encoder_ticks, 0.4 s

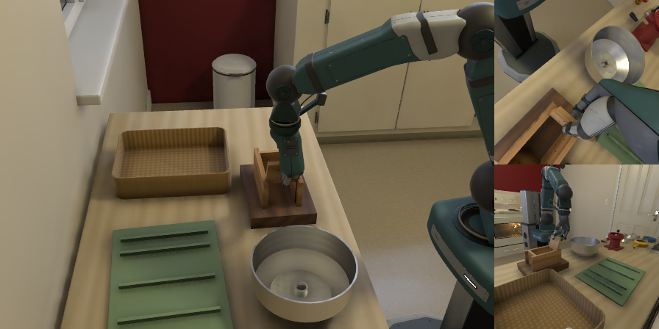R joints 25 15 104 64 -109, 443 -218 151, -9 -59 -81, 5 81 -59, 6, tips 15 26 126, 19 47 120, 4 47 114. Torso joints 480. Base. Camera 775 697 853, -20 -79 -58, -97 24 1
2331,2216,3229,2774,803,6,15,26,126,19,47,120,4,47,114,480,0,0,2048

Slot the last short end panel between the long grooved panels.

2345,2227,3223,2769,801,0,15,32,125,19,45,119,4,46,113,480,0,0,2048
